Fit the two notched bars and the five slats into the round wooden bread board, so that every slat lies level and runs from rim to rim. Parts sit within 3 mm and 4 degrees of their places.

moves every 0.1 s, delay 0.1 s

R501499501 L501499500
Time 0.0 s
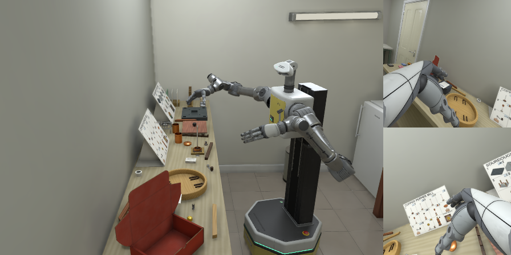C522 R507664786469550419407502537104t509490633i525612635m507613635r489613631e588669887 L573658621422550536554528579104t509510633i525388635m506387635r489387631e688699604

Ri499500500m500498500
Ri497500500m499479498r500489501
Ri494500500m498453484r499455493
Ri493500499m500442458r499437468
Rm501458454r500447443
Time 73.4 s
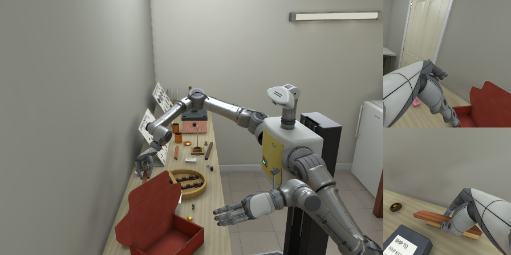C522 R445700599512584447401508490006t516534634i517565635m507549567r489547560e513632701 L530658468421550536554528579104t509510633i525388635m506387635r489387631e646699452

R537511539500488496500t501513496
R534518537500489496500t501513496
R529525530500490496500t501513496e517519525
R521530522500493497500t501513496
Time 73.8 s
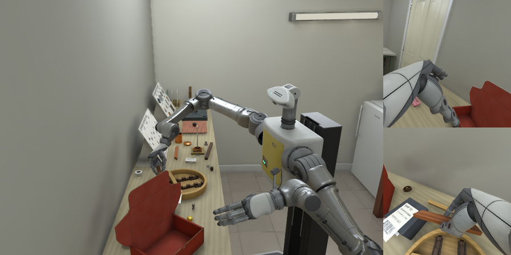C522 R461706615525584451404513474006t516534634i517565635m507549567r489547560e522639716 L530658468421550536554528579104t509510633i525388635m506387635r489387631e646699452

R513530514500496498500t501513496
R507526507t501513496
R503517502500499499500t501513496
R502508500t501513496
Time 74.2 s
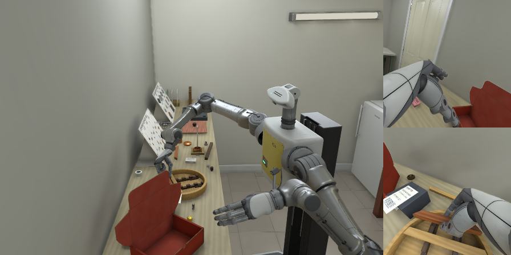C522 R466717620529583452406515469006t516534634i517565635m507549567r489547560e524645718 L530658468421550536554528579104t509510633i525388635m506387635r489387631e646699452

Rt501513496
R501499501t501513496
Rt501513496
R500501501500500501500t501513496
R501506501500500502500t501513496
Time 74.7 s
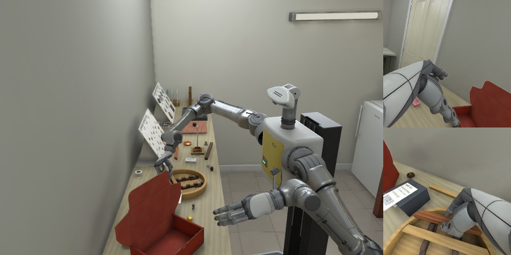C522 R466718620530583452406515469006t516534634i517565635m507549567r489547560e523645718 L530658468421550536554528579104t509510633i525388635m506387635r489387631e646699452

R501509501t501513496
R501508501499500501500t501513496
R500505501t501513496
R500504501t501513496
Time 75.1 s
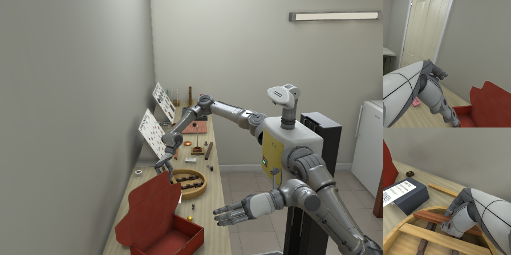C522 R466722620528583452406514468006t516534634i517565635m507549567r489547560e523647718 L530658468421550536554528579104t509510633i525388635m506387635r489387631e646699452

R499503500t501513496
R497501499t501513496
R498500499499500503500t501513496
R502501501498500507500t501513496
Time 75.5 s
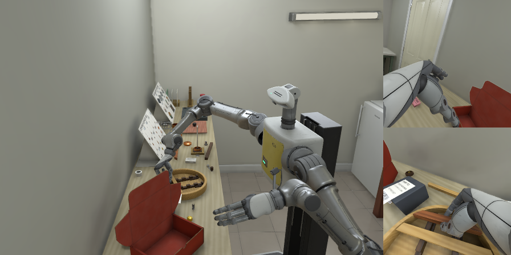C522 R465723619528583452406513468007t516534634i517565635m507549567r489547560e523649718 L530658468421550536554528579104t509510633i525388635m506387635r489387631e646699452

R504502502497500509500t501514496
R504503502497500508500
R504503501497500506500
hold
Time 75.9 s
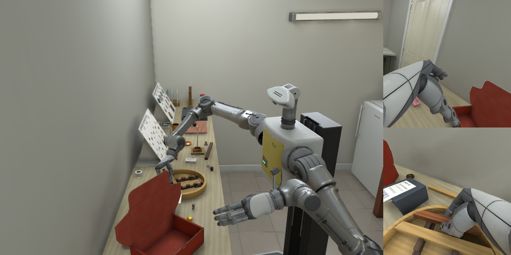C522 R465725620518584449405501468007t516534634i517565635m507549567r489547560e525649720 L530658468421550536554528579104t509510633i525388635m506387635r489387631e646699452

hold
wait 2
Rt501510497i501491497
R502499501t500503499i500497499
Rt500499500i500501500
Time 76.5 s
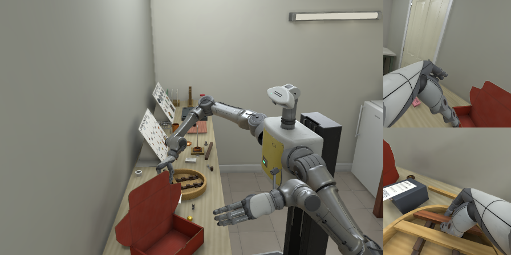C522 R466725620517584448405499468007t516534634i517566635m507549567r489547560e525649720 L530658468421550536554528579104t509510633i525388635m506387635r489387631e646699452

R502499501
Rt500499500
Rt500499500i500500499
R501497500t500497500i500501500
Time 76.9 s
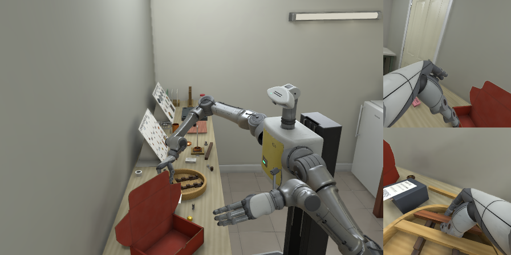C522 R466725620517584448405499468009t516533634i517568636m507549567r489547560e525649720 L530658468421550536554528579104t509510633i525388635m506387635r489387631e646699452

R501488501t500498500
R501479503501501500500i500501500
R502475515505502503500i500501500m500500501r500499501e508471503
R504476528510503505500m500499505r500498505
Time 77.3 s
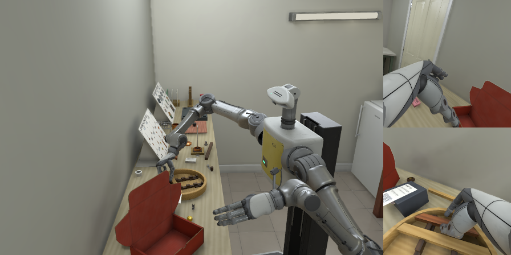C522 R466718622515585450405499469012t515531634i517569635m507549568r489547560e527642721 L530658468421550536554528579104t509510633i525388635m506387635r489387631e646699452

R505481538513505506500t500499500i500502500m500499504r500497507
R505487543515506507500i499501500m500499508r500497507
R504491545517506507500m500500503r500499506
R504494546517506506500m500500502
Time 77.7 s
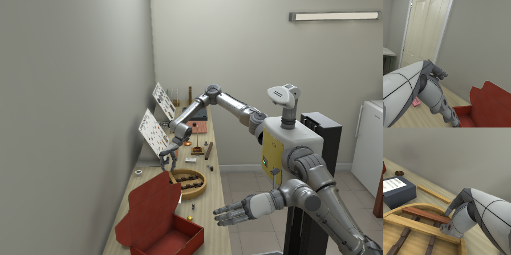C522 R467713638504594465403495476013t515530634i517571635m507547574r489543568e535632725 L530658468421550536554528579104t509510633i525388635m506387635r489387631e646699452

R504495545517506506500m500500502
R505497545518506506500r500500501
R504498545518506506500
R504498545518506506500m500500502
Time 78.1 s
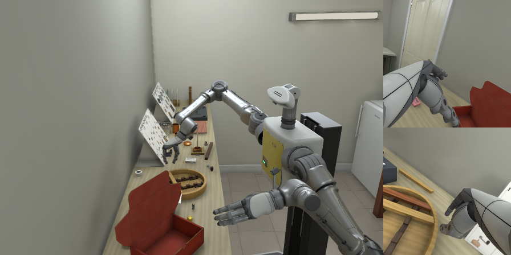C522 R469711660492599492402491484013t515530634i516571635m507547576r489543571e546628731 L530658468421550536554528579104t509510633i525388635m506387635r489387631e646699452

R504499545518506505500m500500502
R504501545518506505500m500500502
R504502546518506504500m500500502
R504503546518506504500m500500502
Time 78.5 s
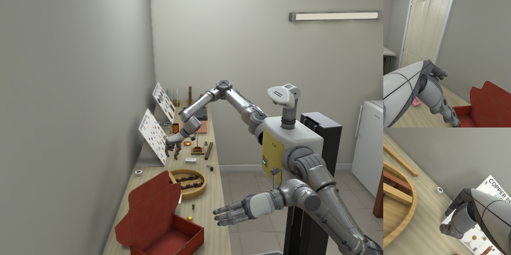C522 R470711677486598514401488489013t515530634i516571635m507547578r489543571e552628734 L530658468421550536554528579104t509510633i525388635m506387635r489387631e646699452

R503504545518506504500
R503505544518506504500e503499501
R504507545518506503500
R503507545518506503500
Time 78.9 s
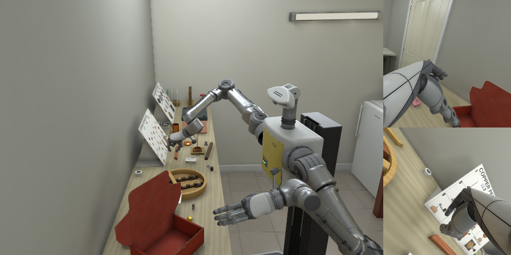C522 R471713700483589542401484494013t515530634i516571635m507547580r489543571e556628736 L530658468421550536554528579104t509510633i525388635m506387635r489387631e646699452

R503510545518506503500
R503512543517506503500
R503513538516505502500
R502514531513504501500
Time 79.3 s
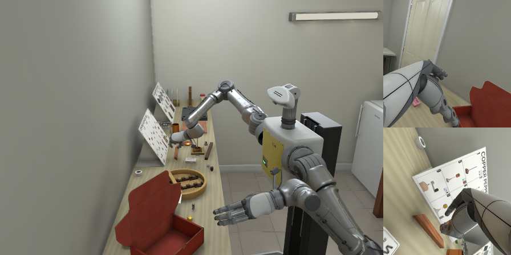C522 R472717716484578561402481498013t515530634i516571635m507547580r489543571e556629736 L530658468421550536554528579104t509510633i525388635m506387635r489387631e646699452

R502516523510503501500
R502516514506502500500
R501510507503501500500
R501503502
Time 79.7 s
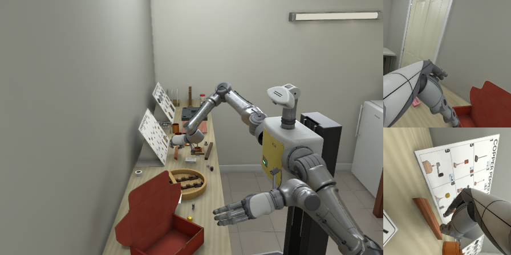C522 R472723725486570570402481500013t515530634i516571635m507547580r489543571e552632735 L530658468421551536554528579104t509510633i525388635m506387635r489387631e646699452

hold
hold
hold
hold
R502505500
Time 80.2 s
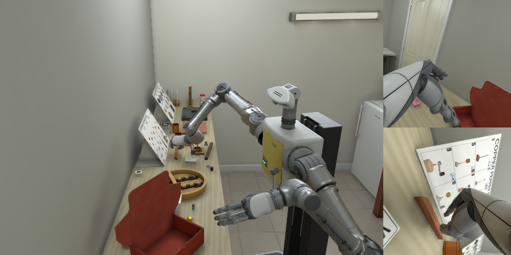C522 R472723725486570570402481500013t515530634i516571635m507547580r489543571e551633735 L530658468421550536554528579104t509510633i525388635m506387635r489387631e646699452

R504511500
R503514500
R502513500e489504495
R501510500
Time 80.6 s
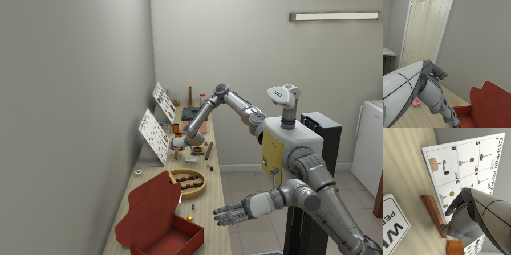C522 R473728725486570570402481500013t515530634i516571635m507547580r489543571e548634734 L530658468421550536554528579104t509510633i525388635m506387635r489387631e646699452

R501507500
R501504500
hold
hold
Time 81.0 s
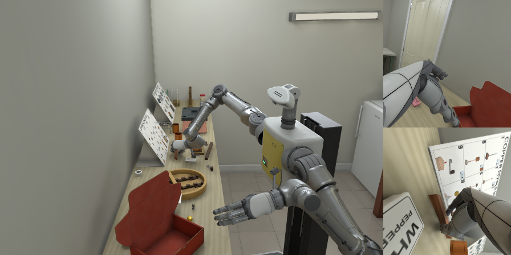C522 R473731725486570570402481500013t515530634i516571635m507547580r489543571e547635733 L530658468421550536554528579104t509510633i525388635m506387635r489387631e646699452

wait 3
R501499500
hold
hold
Rt500502500i500496500
Rt501504500i501495500
Ri501495500
Rt500503501i500496500
Rt500501500i500497499
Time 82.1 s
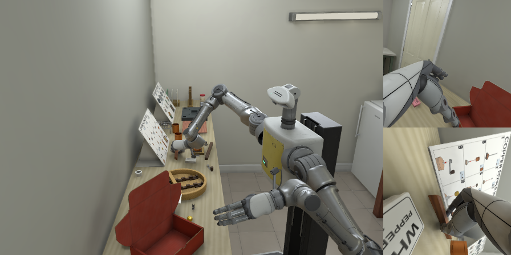C522 R473731725486570570402481500008t516533634i517567636m507547580r489543571e547635733 L530658468421550536554528579104t509510633i525388635m506387635r489387631e646699452

Rt500506498i501492497m500500498r500500499
Rt501512496i502487496m500500496r500500497
Rt501514496i502487496
R501496500t501514496m500500497r500500497
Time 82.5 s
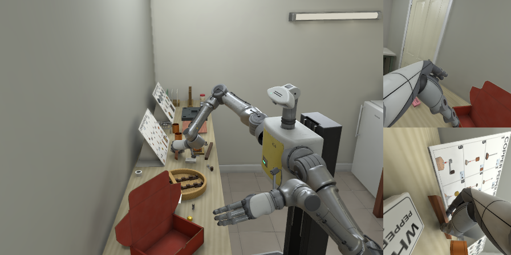C522 R473731725486570570402481500006t516533634i517565635m507547577r489543569e547635733 L530658468421550536554528579104t509510633i525388635m506387635r489387631e646699452

R501491500t501514496m500500497r500500497
R501487500t501514496m500500497r500500497
R501484500t501514496m500500497r500500497
R501486500t501514496m500500497r500501497
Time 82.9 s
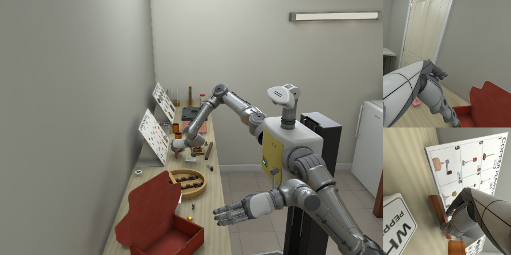C522 R473727725486570570402481500006t516534634i517565635m507547574r489543565e550633734 L530658468421550536554528579104t509510633i525388635m506387635r489387631e646699452

Rt501514496m500500497r500501497
Rt501514496m500500497r500501497
Rt501514496m500500497r500501498
Rt501514496m500501498
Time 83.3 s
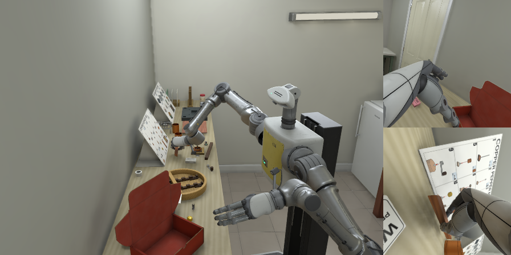C522 R473724725486570570402481499006t516534634i517565635m507547570r489545562e551633735 L530658468421550536554528579104t509510633i525388635m506387635r489387631e646699452

R501495498500502500500t501514496m499501498r500502499
R502488495500505500500t501514496
R503484490500509500500t501514496
R504485485500514499500t501514496
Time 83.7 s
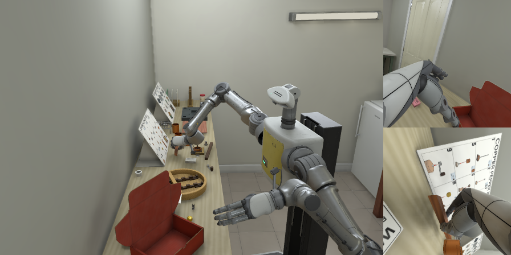C522 R473722724489570571402481503007t516534634i517565635m507548568r489547560e550632734 L530658468421550536554528579104t509510633i525388635m506387635r489387631e646699452

R505488481500517499500t501514496
R505490479500518499500t501514496
R506491479500519499500t501514496
R506492479500519499500t501514496
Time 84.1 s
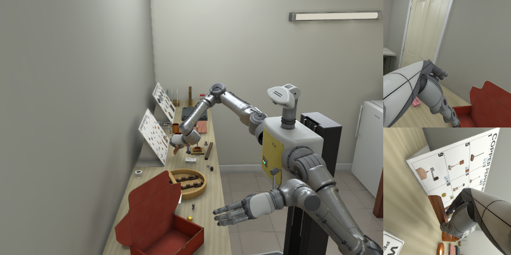C522 R476717716507570571406482528007t516534634i517565635m507548568r489547560e538632727 L530658468421551536554528579104t509510633i525388635m506387635r489387631e646699452

R506493479500519498500t501514496e468502475
R506494479500520498500t501514496
R506495479500520499500t501514496
R506496480500519499500t501514496e475501475
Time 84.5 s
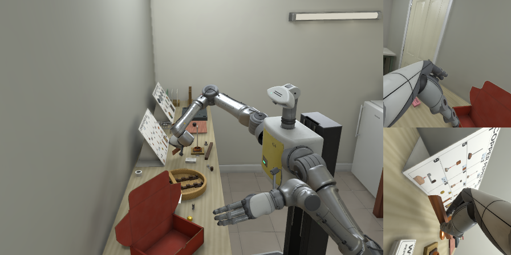C522 R479714708526570566415484550007t516534634i517565635m507548568r489547560e529633721 L530658468421550536554528579104t509510633i525388635m506387635r489387631e646699452

R506496480500519499500t501514496e476497473
R506496480499519499500t501514496e478496473
R506496480499519499500t501514496e480497474
R507497481499519499500t501514496e482498475
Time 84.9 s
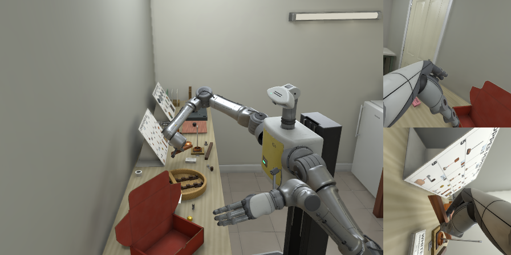C522 R482713697545571554434486574007t516534634i517565635m507548568r489547560e518632708 L530658468421550536554528579104t509510633i525388635m506387635r489387631e646699452

R507497481499519499500t501514496e484499477
R507498482499519499500t501514496e486498478
R507498482499519499500t501514496e488496479
R507498482499519499500t501514496e490496481
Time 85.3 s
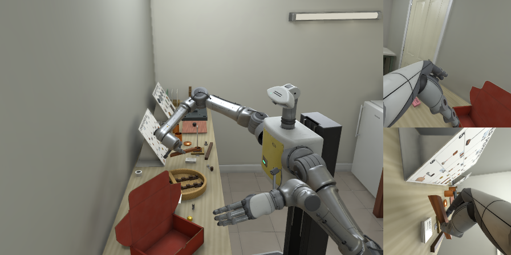C522 R485712688559570539457487589007t516534634i517565635m507548568r489547560e512631699 L530658468421550536554528579104t509510633i525388635m506387635r489387631e646699452

R507497482499519499500t501514496e491496482
R508498482499519500500t501514496e492498484
R508498482499519500500t501514496e493499486
R508498482498519500500t501514496e494500488
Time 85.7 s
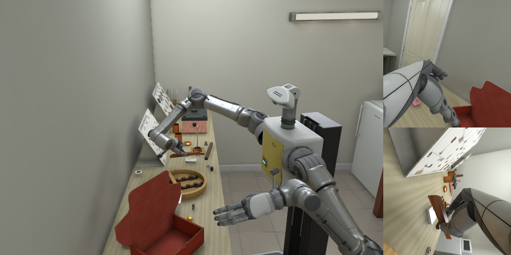C522 R488711680567570523480488597007t516534634i517565635m507548568r489547560e509629694 L530658468421550536554528579104t509510633i525388635m506387635r489387631e646699452

R508499482498519500500t501514496e495502491
R508499483498519499500t501514496e496504494
R509499483499519499500t501514496e497505497
R509500483499519500500t501514496e498506500
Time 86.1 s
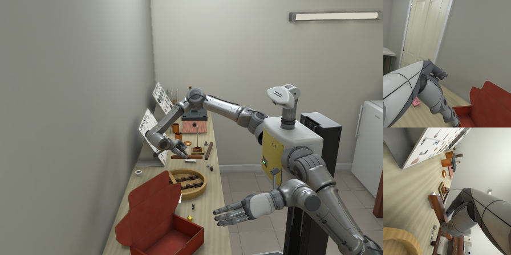C522 R491711670571570499511490599007t516534634i517565635m507548568r489547560e508630691 L530658468421550536554528579104t509510633i525388635m506387635r489387631e646699452

R509500482498519500500t501514496
R510500482498519500500t501514496
R510500482499519500500t501514496
R510500482499519500500t501514496
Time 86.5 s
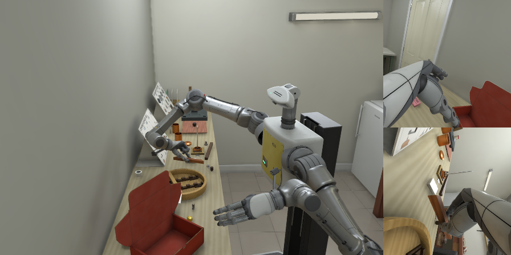C522 R495711661568571479538491592007t516534634i517565635m507548568r489547560e508632693 L530658468421550536554528579104t509510633i525388635m506387635r489387631e646699452

R510500482498519501500t501514496
R511500483498519501500t501514496
R511501482498519501500t501514496
R511502482498519500500t501514495
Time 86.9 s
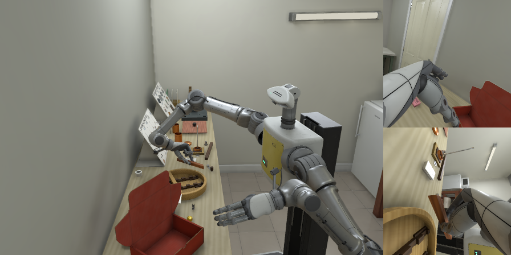C522 R498711652558571460562493578007t516534634i517565635m507548568r489547560e510634698 L530658468421550536554528579104t509510633i525388635m506387635r489387631e646699452

R511502481498519500500t501514495e506501510
R511502481499519501500t501514496
R511502482499519501500t501514496
R511503482498518501500t501514496
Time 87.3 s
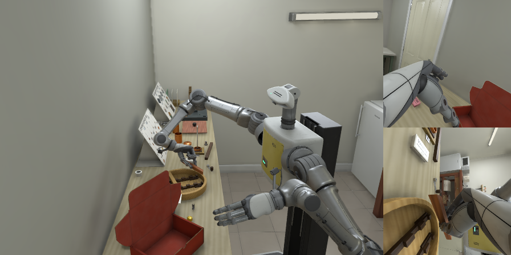C522 R502713643545571446581494559007t516534634i517565635m507548568r489547560e514634703 L530658468421550536554528579104t509510633i525388635m506387635r489387631e646699452

R511504483498517501500t501514496
R510505485499515501500t501514496
R508508489499511501500t501514496
R505512494499507501500t501514496
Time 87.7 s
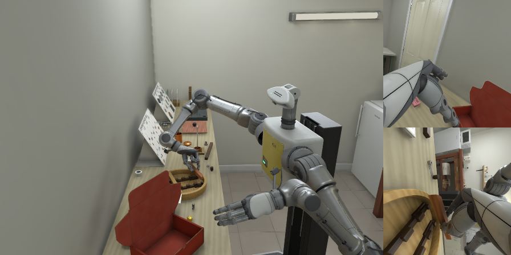C522 R505715635530571436592495538007t516534634i517565635m507548568r489547560e517635708 L530658468421550536554528579104t509510633i525388635m506387635r489387631e646699452

R503511498t501514496
R502506500499501501500t501514496
Rt501514496
Rt501514496
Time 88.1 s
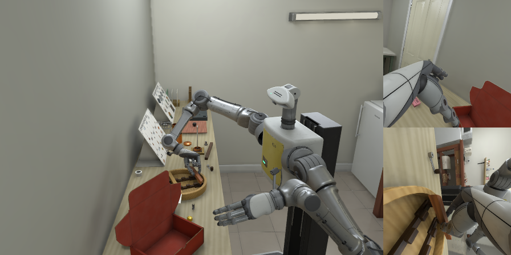C522 R505718634527571434594496534007t516534634i517565635m507548568r489547560e517637708 L530658468421550536554528579104t509510633i525388635m506387635r489387631e646699452

R501500500500500500500t500514496
R500502501t500514496
R500507501499499501500t500514496
R500509501499499502500t500514496
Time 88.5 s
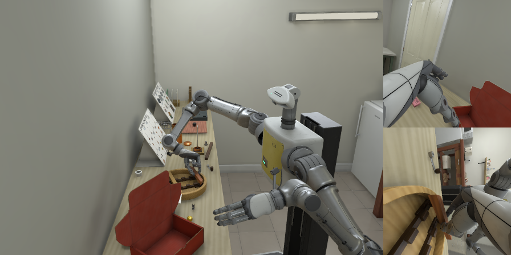C522 R505719634526571434594497534007t516534634i517565635m507548568r489547560e516638708 L530658468421550536554528579104t509510633i525388635m506387635r489387631e646699452

R501508501t500514496
R502506501t500514496
R502504501t500514496
R503503502t500514496
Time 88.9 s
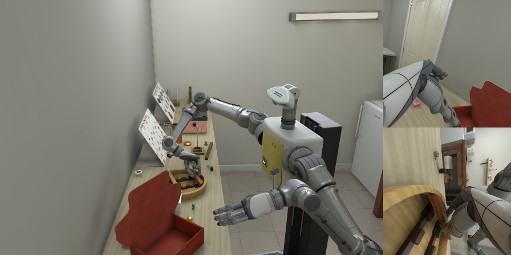C522 R505723634526570434594498535007t516534634i517565635m507548568r489547560e516639708 L530658468421550536554528579104t509510633i525388635m506387635r489387631e646699452

R504502502t500514496
R503501502501500498500t500514496
R500501501502500493500t500514496
R499503500503500491500t501515496
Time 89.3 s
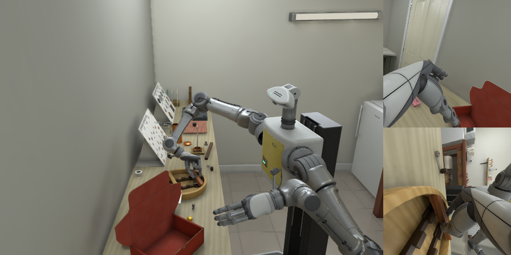C522 R506724634527570434594496535007t516533634i517565635m507548568r489547560e515640707 L530658468421550536554528579104t509510633i525388635m506387635r489387631e646699452

R498504499503500492500t501515496
R499503499502500495500t500514496
Rt500514496
Rt500514496
